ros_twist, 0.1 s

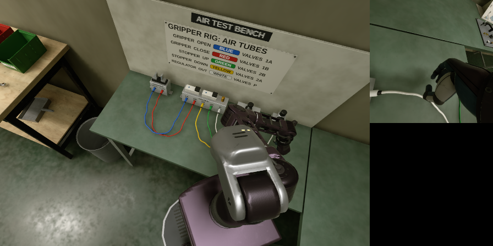R 242 -481 82, 41 0 -91, -89 -24 -40, 8, tips 15 25 91, 15 54 92, 5 36 62, -8 34 56, -18 33 50. Base. Camera 48 90 1046, 44 -16 -89, -33 -94 1

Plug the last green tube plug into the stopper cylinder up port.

twist: {linear: {x: -0.115, y: 0.048, z: 0.005}, angular: {x: 0.03, y: 0.26, z: -0.64}}
gripper: {position: 0.009}
thumb: {thumb_x: 0.000, thumb_y: 0.000, thumb_z: 0.000}
index: {index_x: 0.000, index_y: 0.000, index_z: 0.000}
middle: {middle_x: 0.000, middle_y: 0.000, middle_z: 0.000}
ring: {ring_x: 0.000, ring_y: 0.000, ring_z: 0.000}
little: {little_x: 0.000, little_y: 0.000, little_z: 0.000}
cmd_vel: {linear: {x: 0.000, y: 0.000}, angular: {z: 0.00}}
